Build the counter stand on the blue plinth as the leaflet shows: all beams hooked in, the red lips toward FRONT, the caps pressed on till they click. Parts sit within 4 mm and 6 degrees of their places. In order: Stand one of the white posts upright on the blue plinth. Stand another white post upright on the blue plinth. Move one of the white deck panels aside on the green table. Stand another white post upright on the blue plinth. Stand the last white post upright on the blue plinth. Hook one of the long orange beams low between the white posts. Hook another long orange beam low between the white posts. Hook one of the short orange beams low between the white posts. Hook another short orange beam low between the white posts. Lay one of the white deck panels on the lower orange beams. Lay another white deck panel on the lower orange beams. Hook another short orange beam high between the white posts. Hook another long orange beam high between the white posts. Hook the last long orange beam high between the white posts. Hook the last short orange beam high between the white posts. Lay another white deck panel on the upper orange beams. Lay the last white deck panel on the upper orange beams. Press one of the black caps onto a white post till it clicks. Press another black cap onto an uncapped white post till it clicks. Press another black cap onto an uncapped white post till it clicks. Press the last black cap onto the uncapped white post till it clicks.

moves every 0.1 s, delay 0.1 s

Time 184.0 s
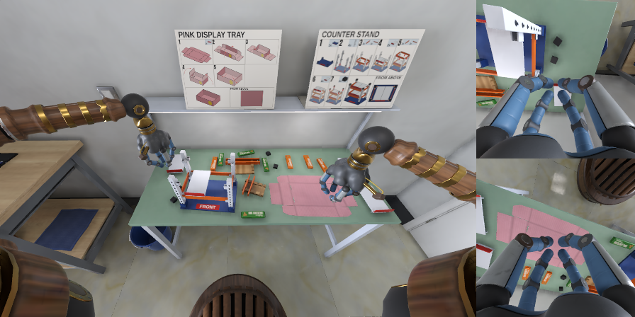C545 R600643342500600500409500541021t500480679i520500679m500521679r479500679e671583266 L411640381503600501435502424020t500520679i519500679m500480679r481500679e346551299 E500546

L483546538500499502500e513529525
L486547537e516529526
L488546536501499502500e518530526
Re499500503 L490541532e519528525
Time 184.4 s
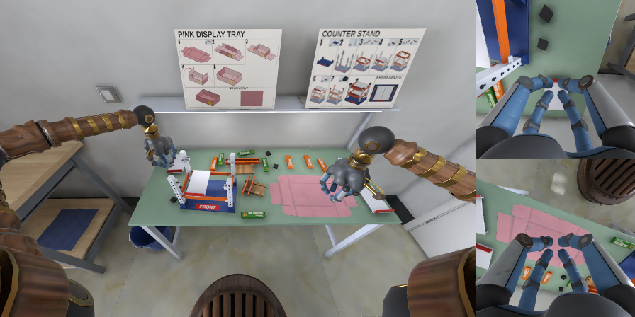C545 R600643342500600500409500541021t500480679i520500679m500521679r479500679e670583265 L404661398501600499436500423020t500520679i519500679m500480679r481500679e352564310 E500546

L493531526501500502500
L495521516
hold
L500501500
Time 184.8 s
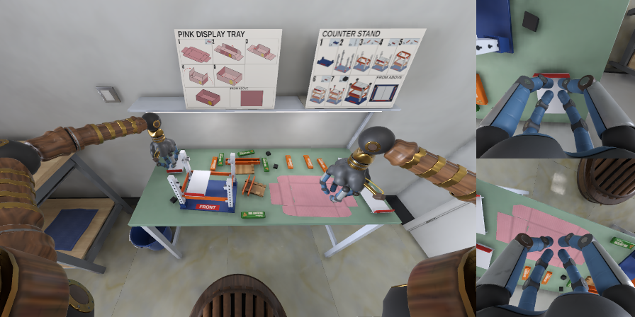C545 R600643342500600500409500541021t500480679i520500679m500521679r479500679e670583265 L401671405500600499436499423020t500520679i519500679m500480679r481500679e357571315 E500546

L501499499
hold
hold
hold
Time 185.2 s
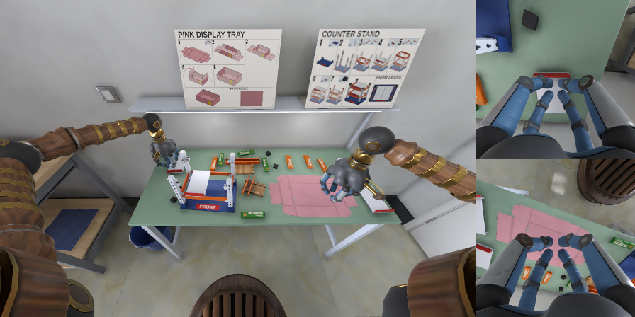C545 R600643342500600500409500541021t500480679i520500679m500521679r479500679e670583265 L401670406500600500436500423020t500520679i519500679m500480679r481500679e357571315 E500546

L501499500
L501499500
hold
hold
L501507493
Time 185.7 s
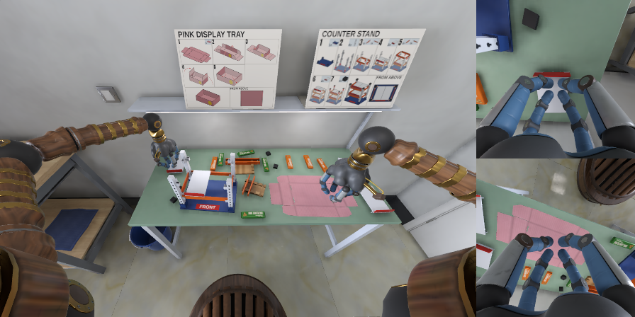C545 R600643342500600500409500541021t500480679i520500679m500521679r479500679e670583265 L402670406500600500436500423020t500520679i519500679m500480679r481500679e357571316 E500546

L501514487
L500516490
L500516496
L500517499e504509503
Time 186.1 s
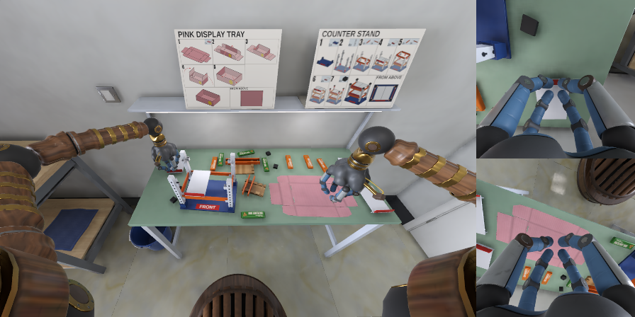C545 R600643342500600500409500541021t500480679i520500679m500521679r479500679e670583265 L402676403500600500436500423020t500520679i519500679m500480679r481500679e356575314 E500546

L500516499e504507503
L500509499
hold
Lt500497500i497500500m500502500r502500500
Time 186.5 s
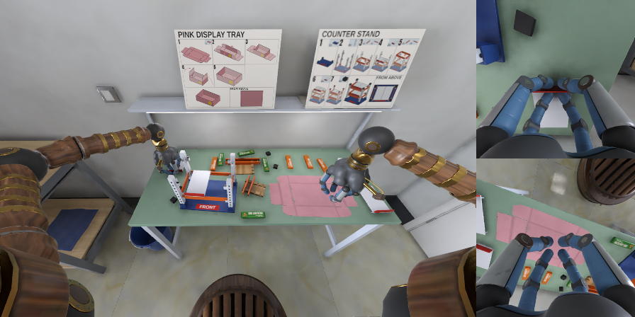C545 R600643342500600500409500541021t500480679i520500679m500521679r479500679e670584265 L402682403500600500436500423019t500520679i519500679m500481678r481500679e357577315 E500546

Lt500495500i495500500m500504500r504500500
Lt500495500i495500500r505500500
Lt500494500i495500500m500504501
Lt500500499i500500499m500504500r504500500
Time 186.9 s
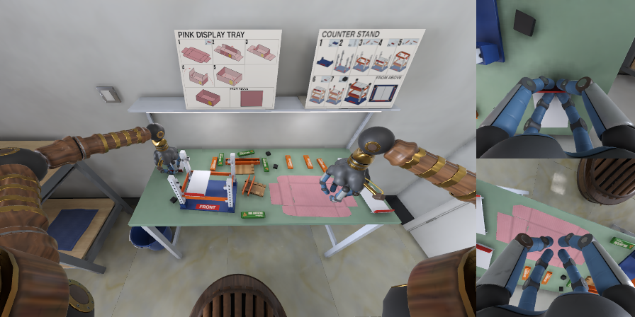C545 R600643342500600500409500541021t500480679i520500679m500521679r479500679e670584265 L402682403500600500436500423012t500516680i516500679m500484679r485500679e357576315 E500546

Li500500499m500505500r499500500
Lt500494497i494500497m500504498r504500498
Lt500489495i487499494m500509494r510500494
Lt500485493i481499490m500514491r517500490
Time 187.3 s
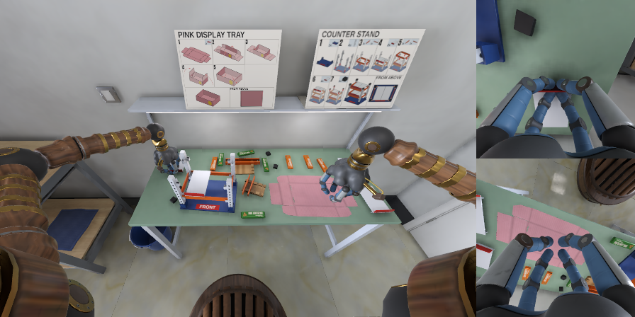C545 R600643342500600500409500541021t500480679i520500679m500521679r479500679e670584265 L402682403500600500436500423008t500515679i515501679m500487679r486500679e357577315 E500546

Lt500486493m501516490r518501489
hold
Lt500492496i490499495m501511494r511502494
L500500499
Li490498495
Lt500490494i488498493m501513492r513503492
R498500500500499500500t500501500m500499500r501500500 L500498499t500488493i485498491m501515490r516503490
R487503505500496501500i499500500 L501485499m501516490r517503490
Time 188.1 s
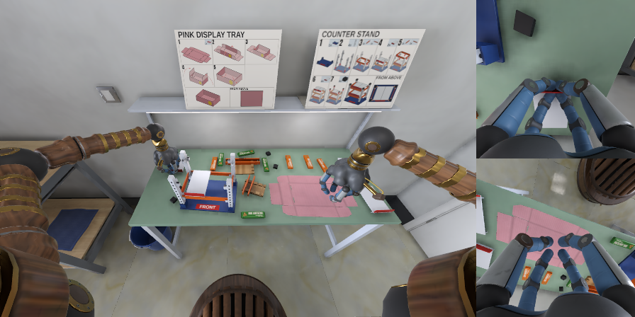C545 R600643342500600500409500541021t500480679i520500679m500520679r479500679e670584266 L402682403500600500436500423005t500512679i512501678m499487678r487499678e357576315 E500546

R474506511501492502500 L503470499t500492495i490498494m501511493r512503493
R462510517502488502500 L508455498500502499500t500491495m501512493r513504493e498477500
R454512520502485502500 L512446498e499470501
R449513522502484503500 L516442498501502499500t499490494i488497493m502514491r515504491e502468503
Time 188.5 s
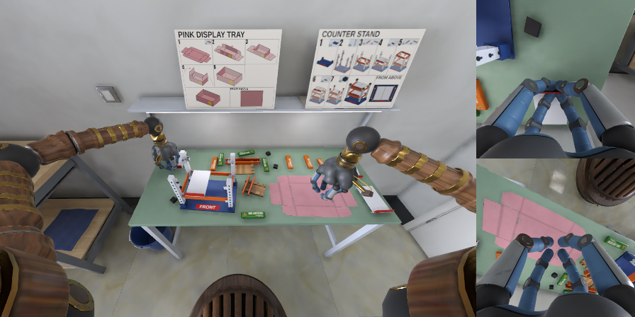C545 R587646348497600501404497528020t500481679i519500679m500520679r480500679e665587281 L405667402500600500435500424006t500512679i512501678m499487678r487499678e355566314 E500546

R448514522502484503500 L519441497501503499500t499489493i486497492m502516490r517504489e502470501
R449514522503484504500 L521442495500503499500t499488493m501517490e505471503
R449513522504484504500 L523443493500503499500t499489494e507472504
R449513523504484503500 L528445491t499489494r516505490e508472504
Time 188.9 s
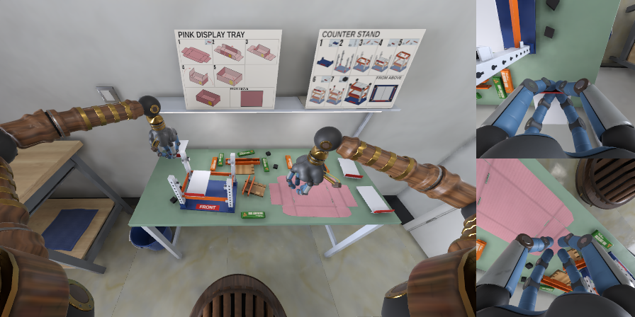C545 R564653358492600502400492503020t500481679i519500679m500520679r480500679e654592301 L413642401501600501432502427005t500512678i512500678m499487678r488499678e356552313 E500546

R449513523504484503500 L532449488501503500500e510473505
R448513523504484504500 L537454483501503500500e511476506
R449514522504485504500 L542461477501502500500e512477506
R450513522505485503500 L544473471501502501500e512481507
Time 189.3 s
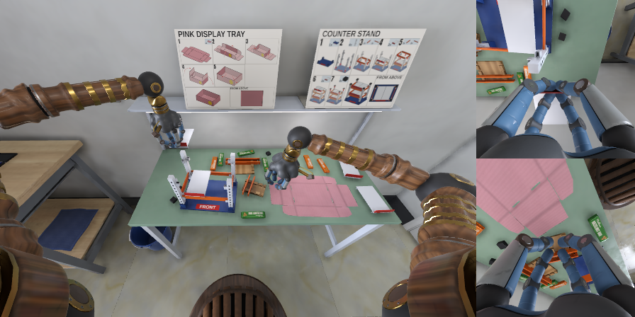C545 R541659368487599504403488478020t500481679i519500679m500520679r480500679e640596318 L428621395501600503429503429005t500512678i512501678m499487678r487499678e360540314 E500546

R453512521505485503500 L546485465500503501500e512487508
R462510517504488503500 L544500460e511494509
R472507512503492502500 L541513458499501500500e509501510
R486502506502496501500 L536524458499501500500t499489493i486496492m502517489r517506489e509508512
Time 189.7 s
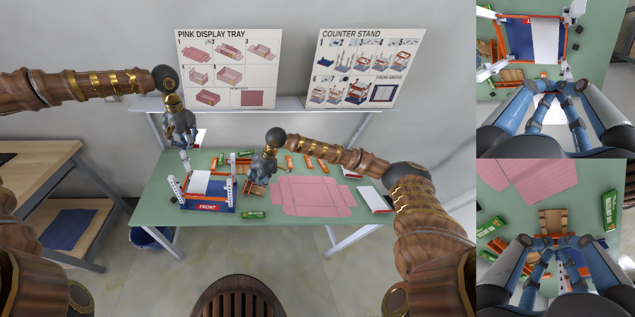C545 R522665376483598505410486459020t500481679i519500679m500520679r480500679e627598328 L447617380499600504427502431005t500512678i512501678m499487678r487499678e364535316 E500546

R496500501 L532532458t499489493e508514513
R501499500501500501500 L528536459498501499500t499489493e508518514
L526538460t499489494e509520515
L524539462498501499500t499489494e511522516
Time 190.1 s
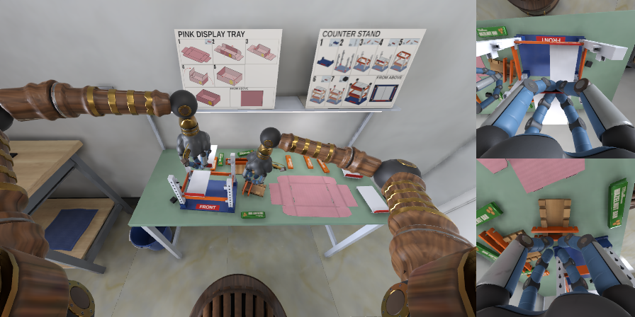C545 R519665378482598506411486457020t500481679i519500679m500520679r480500679e626599329 L461632362499600503426501432005t500512678i512501678m499487678r488499678e368542322 E500546

L522537464498501499500t499489494e513523516
L517530470t499489494i487495493e511520513
L513521477t499489494
L507511487t499489494
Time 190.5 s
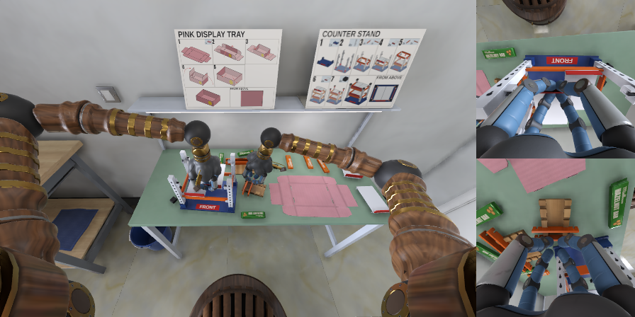C545 R519665378482598506411486457020t500481679i519500679m500520679r480500679e626599328 L470647348499600501426500433005t500512679i512500678m499487678r488499678e372549328 E500546

Lt498489493r517507489
L499499499499500500500t498490495i489495494m502515491r515507491
Lt498492496i492495496m502512493r512507493
Lt498492496
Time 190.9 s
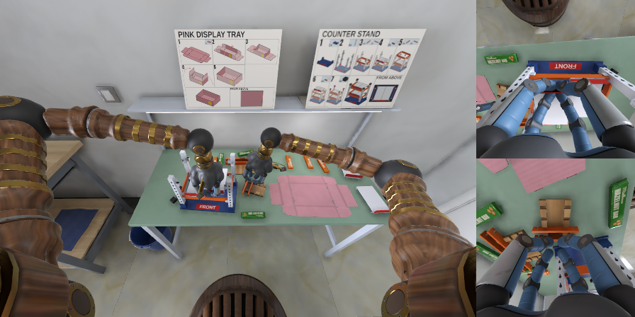C545 R519665378482598506411486457020t500481679i519500679m500520679r480500679e626599328 L471649346499600500426500433006t500512679i512500678m499487678r487499678e373550328 E500546

Lt498492496r513507492
Lt498492496
Lt498492496
R501500499 L500499498t498492495
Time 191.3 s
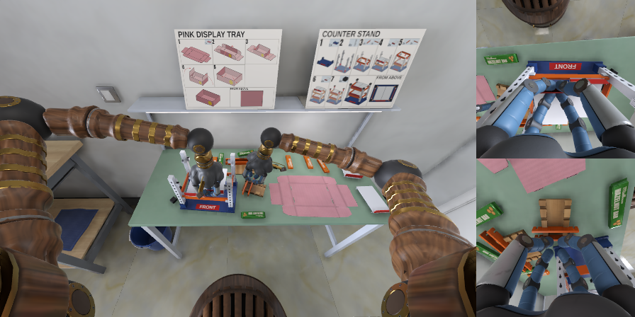C545 R519665378482598506411486457020t500481679i519500679m500520679r480500679e626599328 L471649346500600500426500433006t500513679i512500678m499487678r487500678e373550328 E500546

Lt498492495
Lt498492496
Lt498492496
Lt498492496m503512493
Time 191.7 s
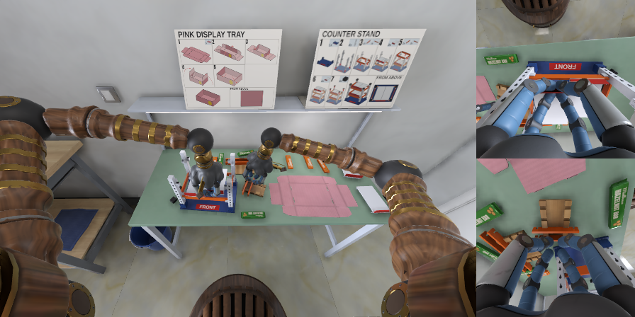C545 R520665378482598506411486457020t500481679i519500679m500520679r480500679e626599328 L471649346500600500426500433006t500513679i512500678m499487678r487500678e373550328 E500546

R500505499 L501501499500501500500t498492496
R500515499 L503505500499502500500t498492496
R500522499 L503508500t498492496
R500522499 L501510499t498492495
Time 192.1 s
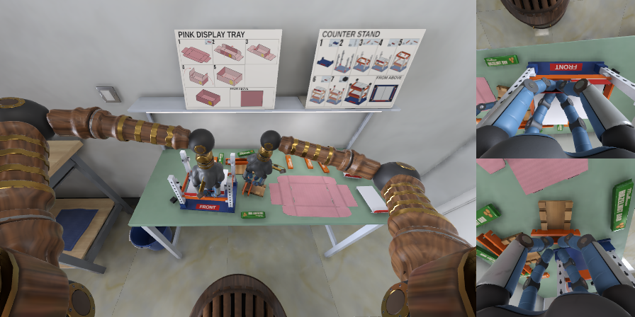C545 R520671378482598506411486457020t500481679i519500679m500520679r480500679e626602327 L472651347499600499425499434006t500513679i512500678m499487678r487500678e374552329 E500546

R500519499501499500500 L500509500500500500500t498492495
R500517499e498506499 L500506501t498492496
R500516499 L500504501t498492496
R500516499 L500504500t498492496
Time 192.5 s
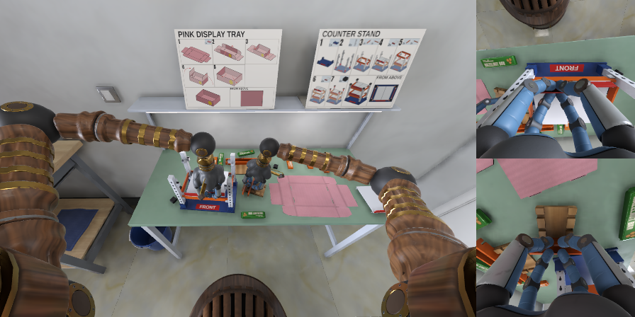C545 R520679378482598506411487456020t500481679i519500679m500520679r480500679e625606326 L472654347499600498425498434006t500513679i512501678m499487678r487500678e374554330 E500546

R500513498t500505500i496500500m500495500r505500500 L500505499t498492495
R500506499 L500506499t498491495
Rt500504501i496500501m500494500r506500500 L499506498t498492496e501503501
Rt500498500i495500500m501499499r501500499 L499506498t498492496e501502501
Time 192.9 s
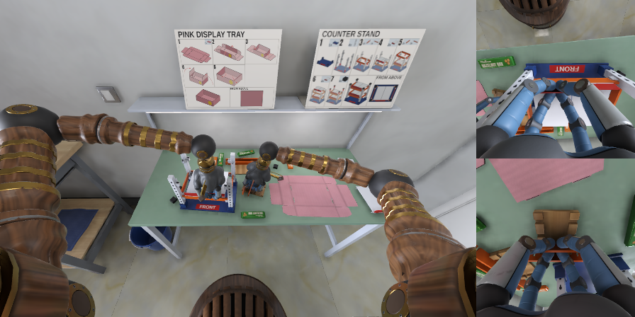C545 R520683378482598506411487456012t500486679i516500679m499517680r483501680e625607326 L471657347499600498425498434006t500513679i512501678m499487678r487500678e374556331 E500546

Ri495500500 L500505499t498491495
Rt500503499i497500499m501495498r505499498 L500502499t498491495
Rt500507497i495501496m501491496r510499496 Lt498491495i491494495m503513492r514507492
Rt500509496i491501494m501488494r513499494 Lt498490494i489494494m503515491r515507491
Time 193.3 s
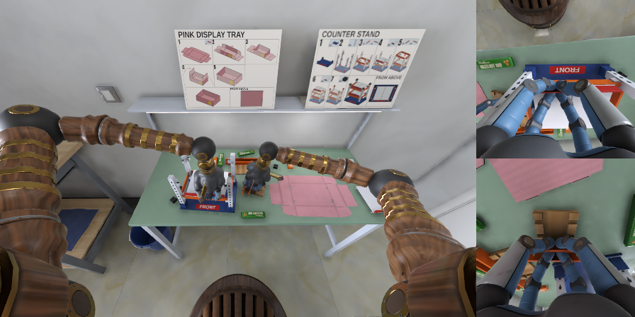C545 R520683378482598506411487456011t500486679i514499679m499516679r484501680e625607326 L471658347499600499425499434006t500513679i512500678m499487678r488500678e374556331 E500546

Rt500507497m501488494 Lt498489494i488494493m503516490r516507490
Lt499494497i494497497m501508495r508503495
Lt500500501i500500501m500500501r500500501
Rm503490495 Lt500501500i501500500m500499500r499500500
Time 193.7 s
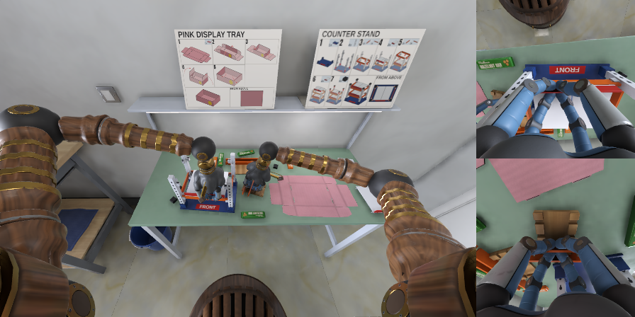C545 R520683378482598507411487456008t500487679i513499678m498514679r485502679e625607326 L472658347499600499425499434007t500514680i513501679m499486678r487499678e374556331 E500546

Lt500502500i502500500m500498500r498500500
Lt500502499i503499499m501498499r498501499
Lt500503500i503499500m501497500r497501500
L499501499t500506500i507499500m501492501r493501501
Ri493502496m504489494r511497494 Lt500507500m501491502r491501502
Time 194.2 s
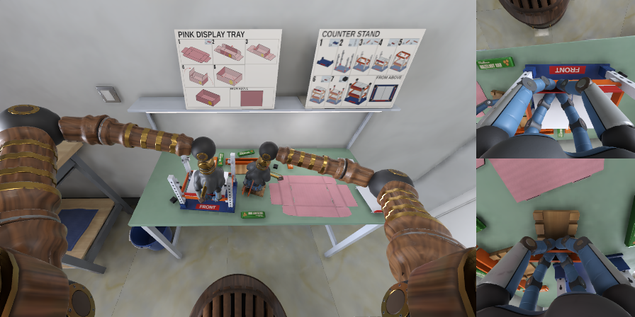C545 R520683378482598506411487456008t500487679i513499678m498515679r485502679e625607326 L471658347500600499425499434012t500517679i516501678m499485677r485499677e374556331 E500546

Lt500504499i504500500m501490502r490501502
Lt500500499m501491503r491501503
R499494499 L500493499t500499500
R499483499 L500481499m501494503r494501503
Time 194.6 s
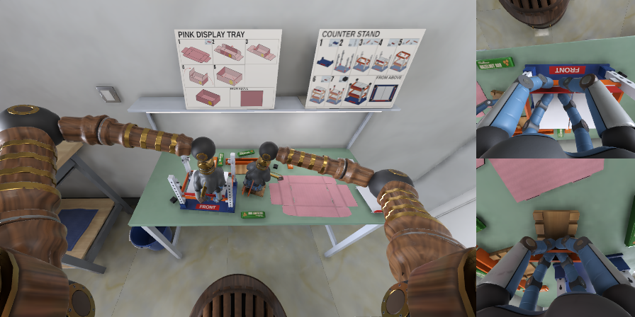C545 R520683378482598506411487456008t500487679i513499678m499514679r485502679e625607326 L471658347500600499425499434024t500521678i521500678m500477678r478500678e374555330 E500546

R498469497500500500500 L493467498500501500500m500501500r501500500
R495459492499500498500t500505497i497503498m504493496r507496496e497478512 L482457496500502500500m500505499r504500499e482471481
R490453488499499496500i496503498m504492496r508496496e492472517 L469453494501503500500r505500499e475467470
R486449484499499495500i494503497r509496495e487469520 L460453493501504501500e468469461
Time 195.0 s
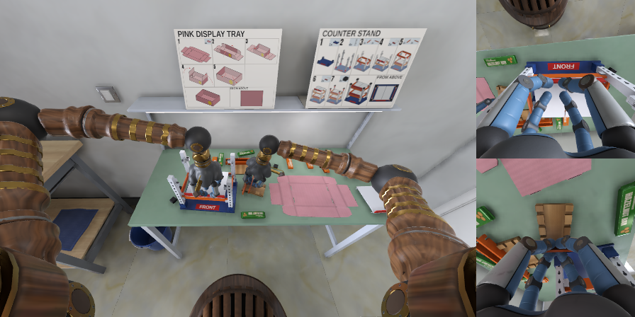C545 R518669376484598506411488456008t500487679i514499678m499514679r485502679e624598330 L466643346499600499423499436024t500521679i521500678m500477679r477500679e366544321 E500546

R484448482498499495500t500506497i493503497m503490495r510496495e483468522 L454455492501505501500m500502500e465474455
R483447482498499495500i492504496e480467522 L451458492501505501500e464478449
R482448483498499494500i493504497r510495495e475466523 L447466493500504500500e464485445
R479450485497498494500t500507496i494504497e469466523 L441478493500504500500e466494441
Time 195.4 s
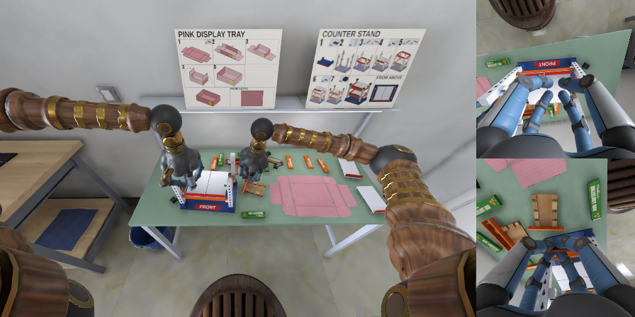C545 R512646369491599505411494455008t500487679i514499678m499514679r486502679e617584339 L446624343499600502419500441022t500521679i521500678m500479679r479500679e350533298 E500546

R478458489497498494500e467470521 L437491494500505501500e468504442
R479469493497498495500e469477518 L437504495500505501500e471513445
R485481497498499497500 L438514496499504500500e476519450
R494492499t500506497i495504497m503491495r508495495 L439520497499504500500e481520454
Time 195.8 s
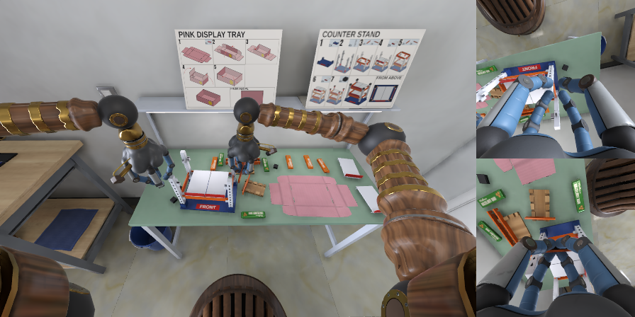C545 R503630365499600501412500453008t500487679i514499679m499514679r486502679e605573347 L419622341500600502415501447022t500521679i521500678m500480679r479500679e338538272 E500546

R501498499499500500500t500505497m503493496r507495496 L442524497499504501500e485520460
R503499499 L443525498500503501500e489519464
Ri495503497 L443526498500503501500e491519467
L442526497500504501500e494518471
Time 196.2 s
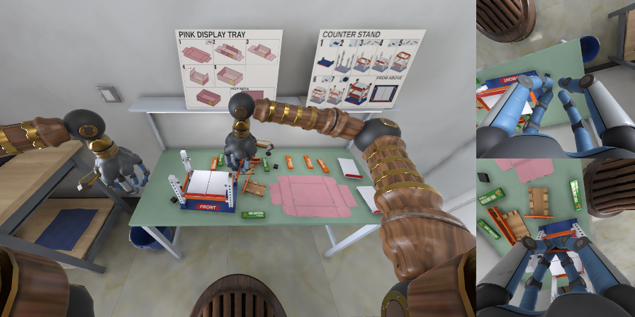C545 R503629365500600500412500453008t500487678i514499678m499514679r485501679e605573347 L393633340501600501412501452022t500521679i521500678m500480679r479500679e332547254 E500546

L449524497500503501500
L460519498500502501500
L476511499
L491504499500501502500
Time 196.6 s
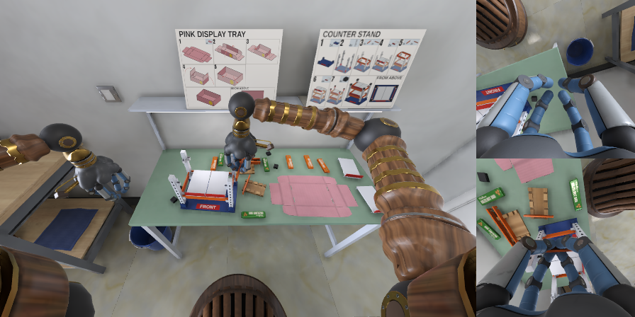C545 R503629365500600500412500453008t500487678i514499678m499514679r485501679e605573347 L373642339501600500410501456022t500521679i521500678m500480679r479500679e331553245 E500546

hold
hold
hold
R500499499
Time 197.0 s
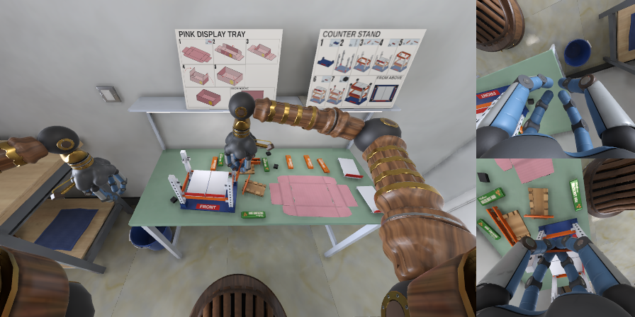C545 R503629365500600500412500453008t500487678i514499678m499514679r485501679e605573347 L371643339500600500410500457022t500521679i521500678m500480679r479500679e331553245 E500546

R499499499
R494501499499502500500
R488502499498504500500 L501499500
R487502499
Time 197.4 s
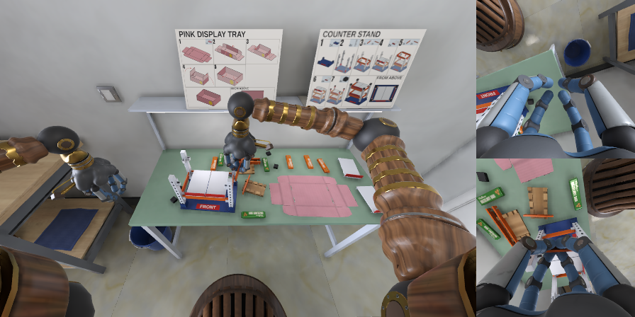C545 R501629365500600499411499455008t500487678i514499678m499514679r485501679e602573348 L371643339500600500410499457022t500521679i521500678m500480679r479500679e331553245 E500546

R490501499500499501500
R494500496500496501500
R496500494500494500500
R495501496501491500500
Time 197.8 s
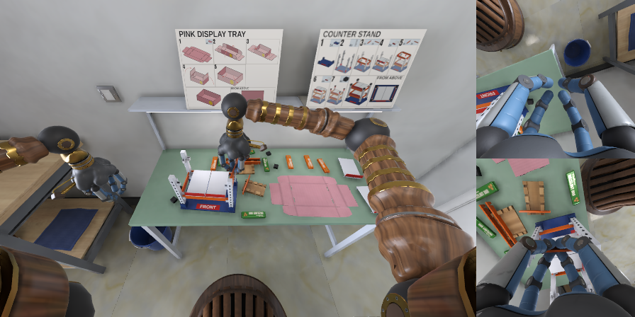C545 R496630364499600498412498452008t500487678i514499678m499514679r485501679e599574349 L371643339500600500410500457022t500521679i521500678m500480679r479500679e331553245 E500546

R494501499501488500500
R495501500500488500500
R496502500500491500500t501506497i493504497m503491495r508495496
R499502500500496501500t501507497m503490495r509495496
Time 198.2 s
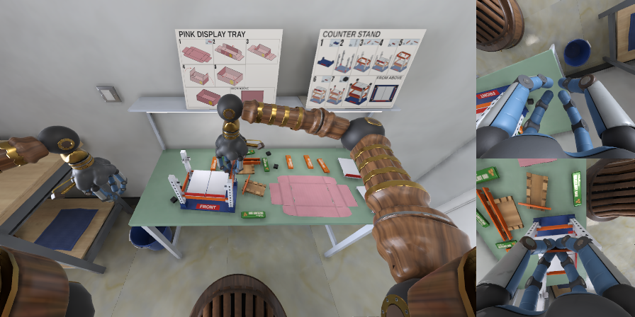C545 R494631364500600498421499438008t500487678i514499678m499514679r485501679e596574350 L371643339500600500410500457022t500521679i521500678m500480679r479500679e331553245 E500546

R501502500t501507497r510495495e500498500
R502504500500500500500t501507497e500501500
R501507499t501507496m503490494e499505500
R500511499t501507496r510494494e498507500
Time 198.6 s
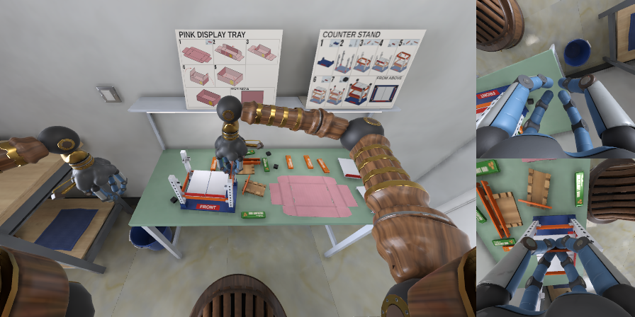C545 R493633364500600498423499437008t500487679i513499679m499514679r485501679e596575350 L371643339500600500410500457022t500521679i521500678m500480679r479500679e331553245 E500546

R501512499e498506500
R501508499t501505497i496503498m503493496r507495496
Rt501505497
Rt501505497i495504497m503492496
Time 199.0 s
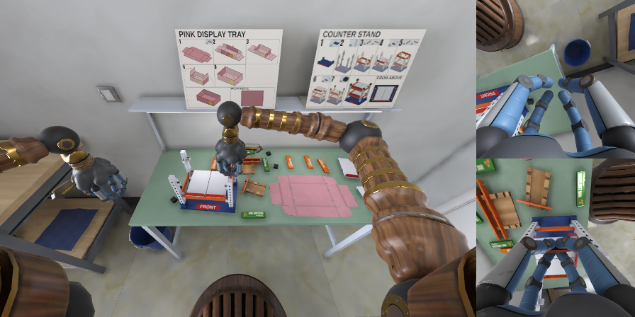C545 R493636364500600498422499437008t500487679i513499679m499514679r486501679e596577350 L371643339500600500410500457022t500521679i521500678m500480679r479500679e331553245 E500546

Rt501506497i494504497m503491496r508495496
Rt501505497i495503497m503493496r507496496 L501499499
Rt500502499i498501499m501498499r502499499
Rt500499500i501500500m500501500r499500500
Rt500498500i502500500m500501500r499500500
Rt500498500i502500500m501502500r498499500
Rt500498500i503501500m501503500r497499500
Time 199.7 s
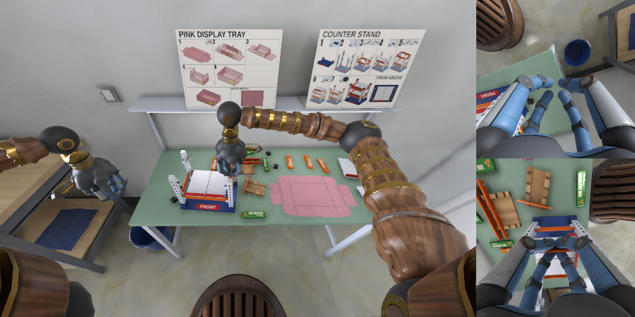C545 R493637364500600498423499437011t500485679i515498678m498515679r484502679e596577350 L371643339500600500410500457022t500521679i521500678m500480679r479500679e331553245 E500546

Rt500495500i505501500m501505500r495499500
Rt500495500r496499500
Rt500497500i503501501r498499500
hold
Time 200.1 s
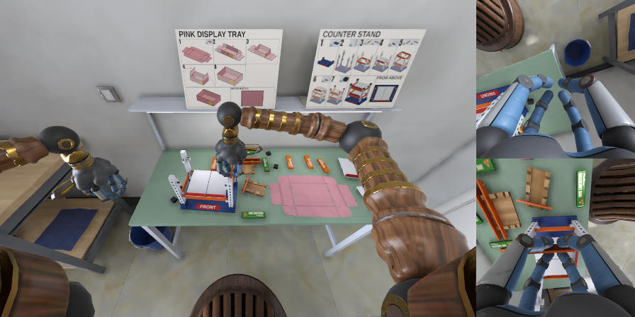C545 R493637364500600498423499437021t500480679i519499678m499520679r480501679e596577350 L371643339500600500410500457022t500521679i521500678m500480679r479500679e331553245 E500546

R501497499i500501500m501499500r501499500
R501487499t500501500
R502474501500501500500
R506465511502508501500
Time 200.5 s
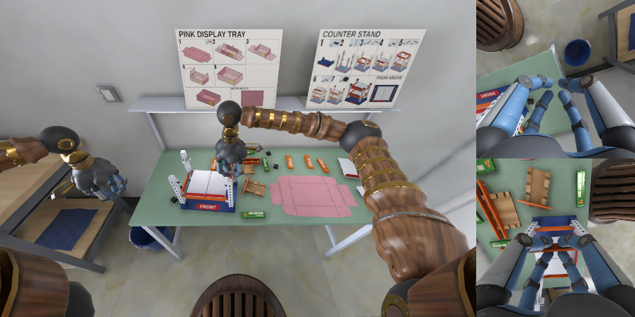C545 R493633364500600498422499437020t500480679i519500679m500520679r480500679e596574350 L371643339500600500410500457022t500521679i521500678m500480679r479500679e331553245 E500546

R511463524503516502500e506480499
R516472540504523502500e508482498
R519485550504528502500e507489498
R521504553504531503500e507502498 Le500503503
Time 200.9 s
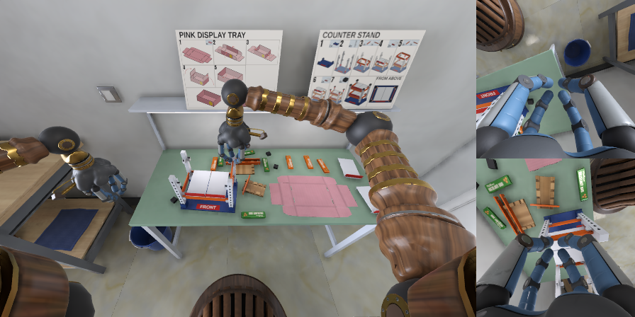C545 R498620378498600503408499460019t500480679i519500678m500519679r480500679e600567349 L371643339500600500410500457022t500521679i521500678m500480679r479500679e331553245 E500546

R520521551505532503500e504514498
R517536544505531503500e503520498
R515546537505530502500
R511551532505530502500
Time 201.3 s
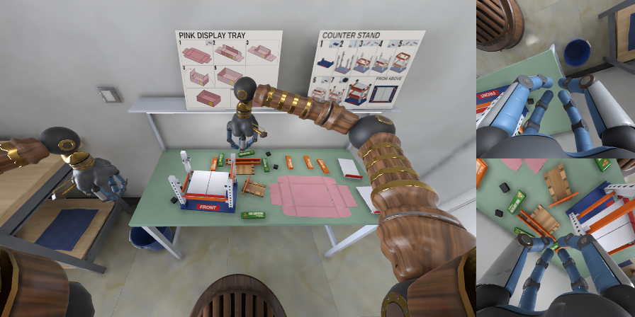C545 R505631400497599509400496507019t500480679i519500678m500519679r480500679e601575348 L371643339500600500410500457022t500521679i521500678m500480679r479500679e331553245 E500546

R507552531505530503500
R503554529505530503500e487530500
R501552527504529503500e484528500
R500542522504524503500e486525499
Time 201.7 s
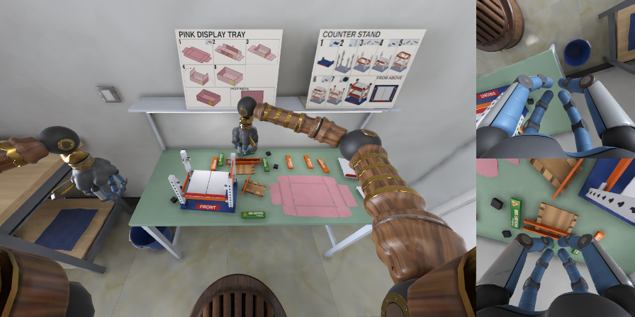C545 R508654414499599515414491550019t500480679i519500678m500519679r480500679e596588348 L371643339500600500410499457022t500521679i521500678m500480679r479500679e331553245 E500546

R500532515504518503500e489520499
R500517507503509502500
hold
R501500498501500500500
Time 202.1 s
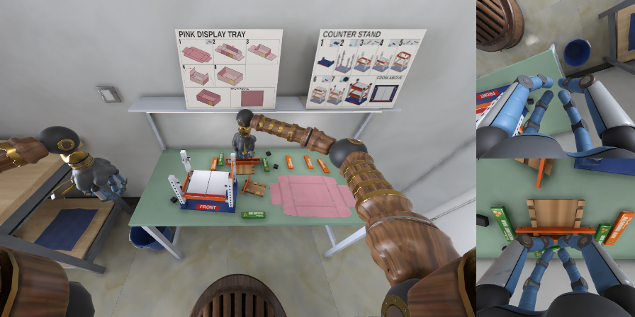C545 R508665421500598519428487568019t500480679i519500678m500519679r480500679e594593347 L371643339500600500410500457022t500521679i521500678m500480679r479500679e331553245 E500546

hold
R500501499
R501510499
R502520499
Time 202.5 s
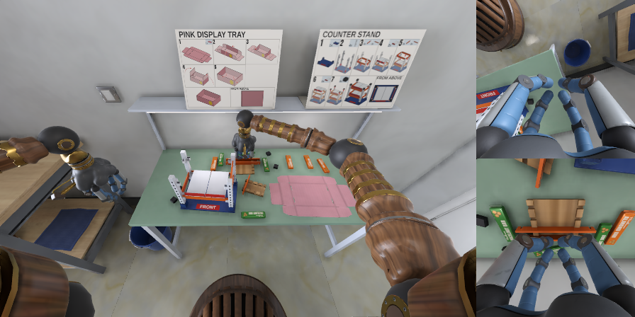C545 R508666421500598519427487568019t500480679i519500678m500519679r480500679e594594347 L371643339500600500410500457022t500521679i521500678m500480679r479500679e331553245 E500546

R502523499
R502520499
R501518499
R501517499
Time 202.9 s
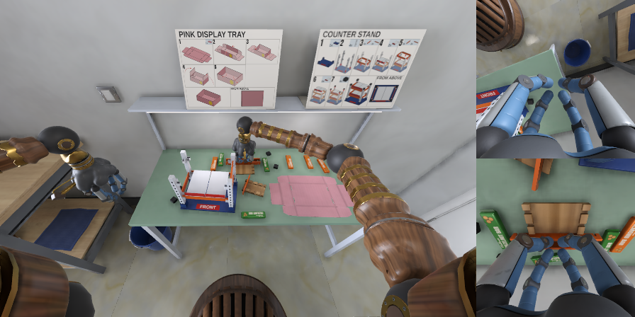C545 R508676421500598519427487568019t500480679i519500678m500519679r480500679e593599346 L371643339500600500410500457022t500521679i521500678m500480679r479500679e331553245 E500546

R501516499e496506499
R501515498e495505500
R501509499
hold
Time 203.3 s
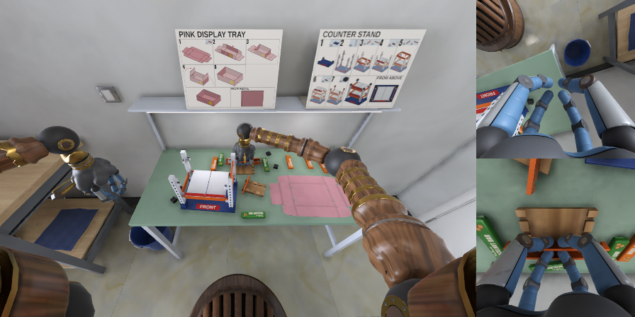C545 R508683420500598519427487568019t500481678i519500678m500519679r480500679e592601345 L371643339500600500410500457022t500521679i521500678m500480679r479500679e331553245 E500546

R500501499
Rt500501501i498500501m500497500r503500500
Rt500504501i496500501m500495500r505500500
Rm500495500r505500500
